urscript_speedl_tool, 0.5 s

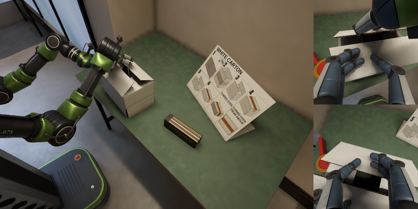R -151 607 712, 39 77 50, 85 -9 -52, 20, tips 0 -20 146, 12 18 147, -12 18 147. L -245 615 680, 73 61 30, 37 0 -93, 17, tips 0 19 145, 12 -21 148, -12 -9 143. Base. Camera 855, 0 81 58, 100 0 0

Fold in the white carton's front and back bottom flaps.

speedl(in_tool([-0.042, 0.018, 0.005, -0.14, 0.52, -0.15]), a=5) # right
rq_move(216) # right
set_thumb([0.000, 0.000, 0.000]) # right
set_index([0.000, 0.000, 0.000]) # right
set_middle([0.000, 0.001, -0.001]) # right
speedl(in_tool([-0.032, -0.025, 0.023, 0.00, 0.00, 0.00]), a=5) # left
rq_move(203) # left
set_thumb([0.000, 0.000, 0.000]) # left
set_index([0.000, 0.010, -0.003]) # left
set_middle([0.000, -0.017, 0.006]) # left
set_base([0.000, 0.000, 0.000])
